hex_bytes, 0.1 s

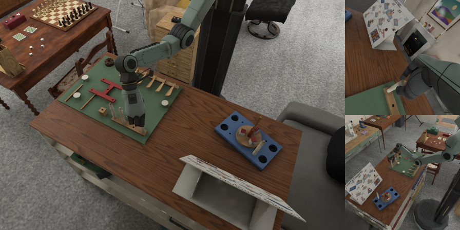R -128 841 550, 0 100 0, 20 0 -98, 10, tips 20 37 149, 21 78 150, 8 53 89, -13 49 79. Base. Camera 1851, 2 82 57, 100 -2 0

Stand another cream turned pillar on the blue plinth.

800800800800800800F7680081C8007FA7E9800800800800800800800800800800
